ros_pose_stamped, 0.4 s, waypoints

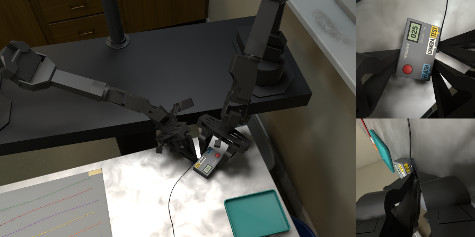R 352 175 19, 57 57 -60, -46 -39 -80, 5. L 364 223 12, 32 -38 -87, -75 -66 1, 49. Camera 808 79 861, -58 7 -81, 17 98 -3
right_pose: {position: {x: 0.3522, y: 0.1747, z: 0.0188}, orientation: {x: -0.817, y: 0.364, z: -0.160, w: 0.418}}
right_gripper: {position: 0.0055}
left_pose: {position: {x: 0.3637, y: 0.2228, z: 0.0122}, orientation: {x: 0.881, y: -0.397, z: 0.232, w: 0.111}}
left_gripper: {position: 0.0492}

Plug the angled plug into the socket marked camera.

right_pose: {position: {x: 0.3490, y: 0.1721, z: 0.0168}, orientation: {x: -0.820, y: 0.362, z: -0.160, w: 0.414}}
right_gripper: {position: 0.0205}
left_pose: {position: {x: 0.3585, y: 0.2186, z: 0.0124}, orientation: {x: 0.879, y: -0.401, z: 0.231, w: 0.114}}
left_gripper: {position: 0.0656}
